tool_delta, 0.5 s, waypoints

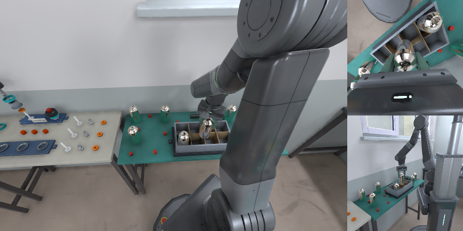R 162 564 439, 0 100 0, -89 0 45, 55. Base. Camera 745, 0 75 66, 100 0 0

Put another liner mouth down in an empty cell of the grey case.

R498462500500500500494 B500500500
